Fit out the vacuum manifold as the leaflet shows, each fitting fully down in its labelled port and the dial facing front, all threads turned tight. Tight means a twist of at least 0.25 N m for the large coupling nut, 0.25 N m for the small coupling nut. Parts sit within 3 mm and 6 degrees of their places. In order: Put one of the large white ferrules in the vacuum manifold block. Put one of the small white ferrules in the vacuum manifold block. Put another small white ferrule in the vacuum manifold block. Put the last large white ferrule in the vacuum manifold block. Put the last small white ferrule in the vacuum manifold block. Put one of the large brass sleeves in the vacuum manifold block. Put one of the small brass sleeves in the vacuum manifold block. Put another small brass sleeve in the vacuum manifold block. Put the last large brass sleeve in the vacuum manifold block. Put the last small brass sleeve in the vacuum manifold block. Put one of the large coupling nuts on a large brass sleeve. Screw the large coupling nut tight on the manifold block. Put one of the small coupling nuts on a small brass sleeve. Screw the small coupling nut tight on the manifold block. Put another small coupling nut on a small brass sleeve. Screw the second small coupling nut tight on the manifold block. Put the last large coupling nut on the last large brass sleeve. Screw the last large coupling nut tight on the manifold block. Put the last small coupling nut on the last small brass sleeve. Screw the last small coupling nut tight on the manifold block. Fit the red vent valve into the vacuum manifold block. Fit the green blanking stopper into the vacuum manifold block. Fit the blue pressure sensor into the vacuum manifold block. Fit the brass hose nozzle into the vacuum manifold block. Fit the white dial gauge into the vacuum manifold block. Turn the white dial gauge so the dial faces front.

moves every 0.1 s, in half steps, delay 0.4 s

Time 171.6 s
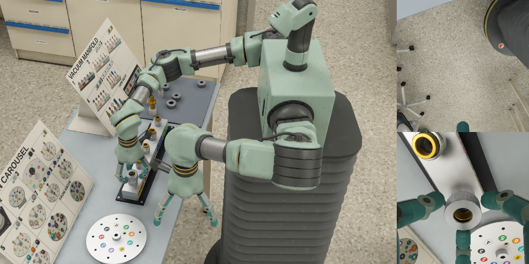C543 R445813538500600500537500407045t500469647i526515646m473516646e475748603 L492758459500600500501500600142t500582647i571459647m429459647e547676422

R504496502500348500500
R504496502500348500500
R502498502500348500500
R502496502500348500500
R502496502500348500500
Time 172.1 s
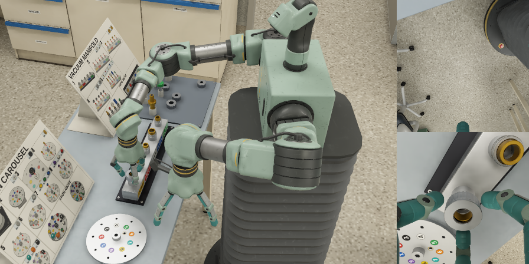C543 R445813538500600500600500494046t500468647i527515646m473516646e474741602 L492758459500600500501500600142t500582647i571459647m429459647e547676422

R502496502500346500500
R502498502500346500500
R501498504500348500500
R501496504500348500500
R504496502500348500500
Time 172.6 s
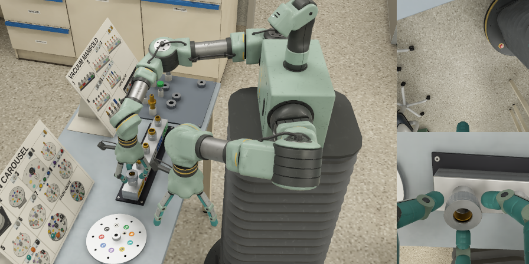C543 R445813538500600500556500583047t500468647i527515646m473516646e473736601 L492758459500600500501500600142t500582647i571459647m429459647e547676422

R504496502500348500500
R504498502500348498500
R502498502500346498500e501494490
R502496502500346500500t500504500i497498500m503498500
R502498502500346500500t500505500i496498500m504497500
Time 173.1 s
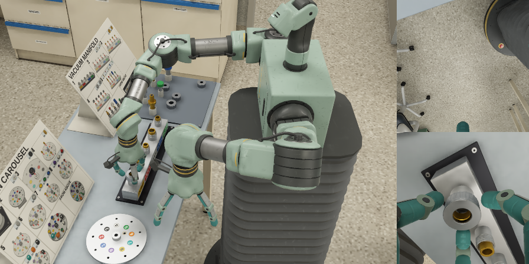C543 R445813539500600500466500594047t500468647i527515646m473516646e473731600 L492758459500600500501500600142t500582647i571459647m429459647e547676422

R504498502500356500500t500505500
R504498502500396500500t500505500i496498500m504498500
R502496502500448500500t500501500i499500500m501500500
R502496502500522500500t500508496i489493495m511494495
R502496502500582500500t500516493i479487489m521488489
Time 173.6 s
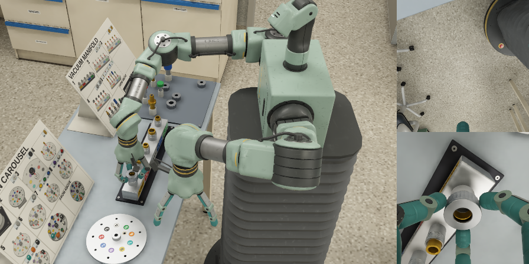C543 R445813539500600500402500518041t500471647i525514646m475515646e473728599 L492758459500600500501500600142t500582647i571459647m429459647e547676422

R502498502500624500500t500519491i476486486m524486486
R502496502500642500500t500519491i475487486
R502496502500650500500m523487487
R502496502500652502500t500519491i475488486
R502496502500654502500t500520491i474487486m524486486
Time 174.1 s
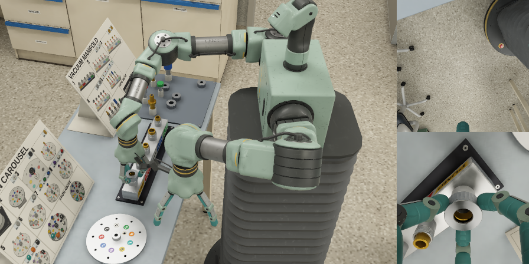C543 R445813539500600500400500500034t500475646i523512646m479513646e473728598 L492758459500600500501500600142t500582647i571459647m429459647e547676422

R502496502500654502500e501528508
R502496502500654500500
R502496502500652500500
R502496502500652500500
R502496502500654502500
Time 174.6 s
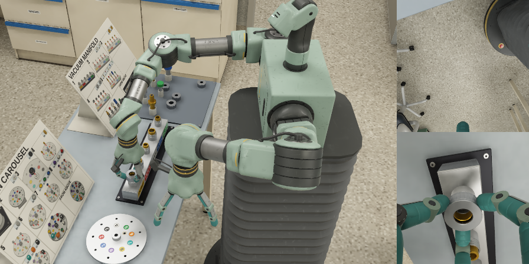C543 R445813538500600500447500585034t500475646i523512645m478512645e473730599 L492758459500600500501500600142t500582647i571459647m429459647e547676422

R502496502500654502500
R502496502500654502500
R501496504500654500500
R501496504500654500500
R504496502500652500500
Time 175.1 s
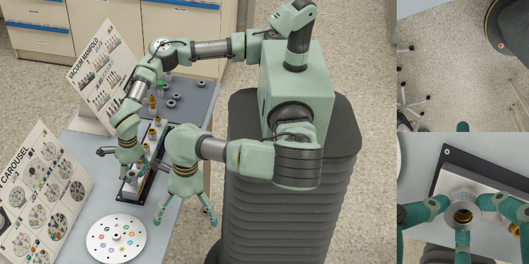C543 R445813538500600500547500588034t500475646i522512645m478512645e473735601 L492758459500600500501500600142t500582647i571459647m429459647e547676422

R504496502500652500500
R504496502500652500500
R504496502500654500500e506536497
R504496502500654500500t500519491i474488486
R504496502500654500500
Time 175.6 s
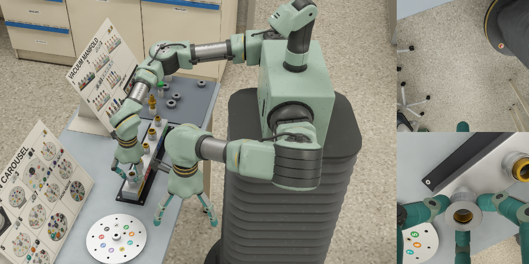C543 R445813538500600500600500504034t500476646i522512645m478512645e473740602 L492758459500600500501500600142t500582647i571459647m429459647e547676422

R504496502500654500500
R504496502500652500500
R504496502500652500500
R504496502500652500500
R502496502500654500500
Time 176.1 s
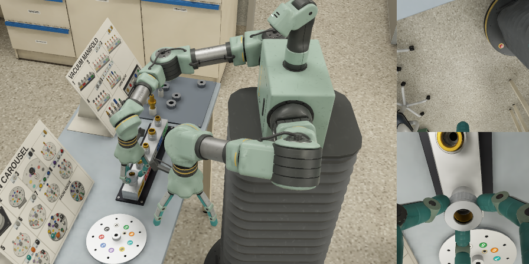C543 R445813538500600500563500422034t500476646i522512646m478512645e474746603 L492758459500600500501500600142t500582647i571459647m429459647e547676422

R502496502500646500500
R502496502500608500500t500516494i478490489m521489490
hold
hold
Rt500516493
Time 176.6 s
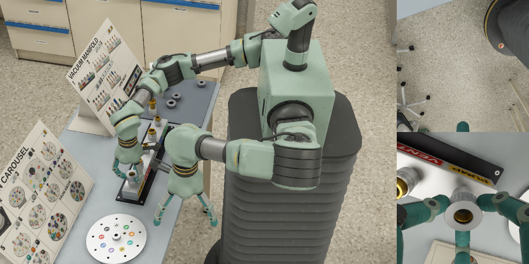C543 R445814539500600500455500411034t500476646i522513646m478512645e476753602 L492758459500600500501500600142t500582647i571459647m429459647e547676422

Rt500515494m520490490
Ri479490490
Rt500512495i483492493m516492493
Rt500504498i494497498m506497498
R502496502500492500500t500499500i501500500m499500500
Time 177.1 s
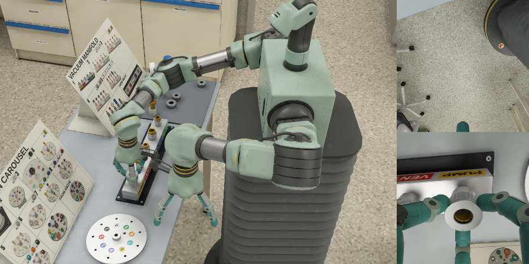C543 R445813539500600500426500433034t500475646i522513646m478513646e477756602 L492758459500600500501500600142t500582647i571459647m429459647e547676422

R502496502500452500500t500498500i501501500m498501500
R504496502500408500500t500497500i502502500m497502500
R504496502500374500500t500497500i502501500
R504498502500356500500e492472499
R502498502500350500500t500498500m498501500
R502498502498348500500t500498500i501501500
R502496502498348500500i501501500
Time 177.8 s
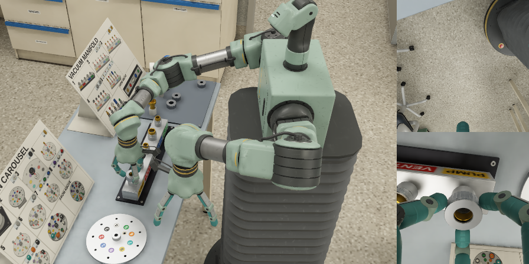C543 R445813539500600500448500415040t500472646i525514646m475514646e476754602 L492758459500600500501500600142t500582647i571459647m429459647e547676422

R502496502500348500500i501501500
R504496502500348500500
R504496502500348500500
R504498502500348500500
R502496502500346500500
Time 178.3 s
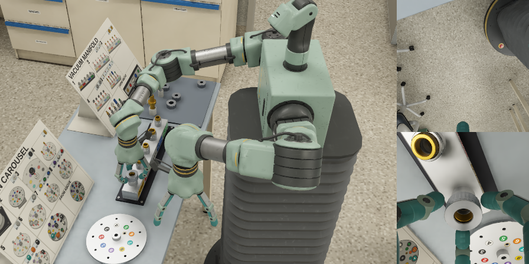C543 R445813538500600500545500411045t500469646i527515646m473515646e475748603 L492758459500600500501500600142t500582647i571459647m429459647e547676422

R502498502500346500500
R502496502500348500500
R502498502500348500500
R502496502500348500500
R504496502500348500500
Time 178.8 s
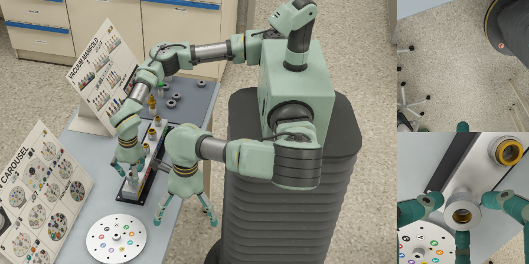C543 R445813539500600500600500494046t500469646i527516646m473515646e474741602 L492758459500600500501500600142t500582647i571459647m429459647e547676422

R502496502500348500500e499484490
R504498502500346500500
R502496502500346500500
R502498502500346500500
R502498502500348500500
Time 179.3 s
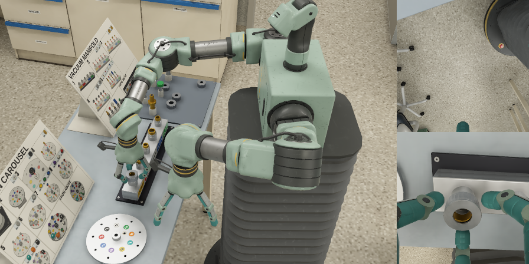C543 R445813539500600500564500577046t500469646i527516646m473515646e473735601 L492758459500600500501500600142t500582647i571459647m429459647e547676422

R502498502500348500500
R502496502500348500500
R504496502500346498500
R504496502500346498500t500504500i497498500m503499500
R502496502500348500500i496498500m503498500
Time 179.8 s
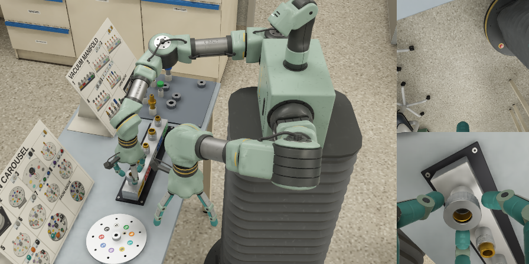C543 R445813539500600500456500590046t500469646i527516646m473515646e473731600 L492758459500600500501500600142t500582647i571459647m429459647e547675422

R502498502500356500500t500504500i496498500m503498500
R504498502500394500500t500504500i496498500m503498500
R504498502500448500500t500504500i496498500m503498500
R502498502500522500500t500501500i499499500m501500500
R502498502500582500500t500508497i489492495m511495496e498516502
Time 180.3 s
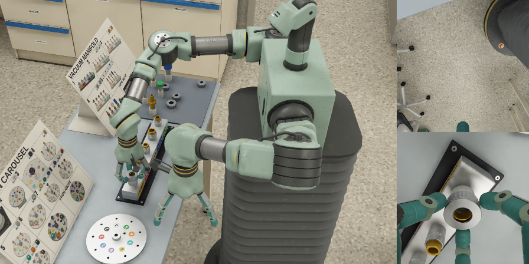C543 R445813539500600500402500518041t500471646i525515646m475514646e473728598 L492758459500600500501500600142t500582647i571459647m429459647e547675422

R502498502500624500500t500516493i480487489m520489490
R502498502500644500500t500519491i476487486m523485487
R504496502500650500500t500518492i477489488m520486489
R504496502500652502500
R504496502500652502500t500518492i477489488m520485488
